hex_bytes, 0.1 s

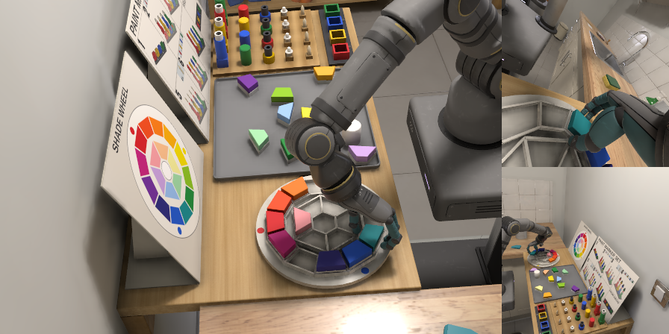R 134 830 587, 0 100 0, 87 0 -50, 39, tips 12 13 105, 17 65 105, 4 65 105. Base. Camera 865, -6 74 67, 100 8 0

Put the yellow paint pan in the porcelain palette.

8017E87528018027E481C800800800800800800800800800800800800
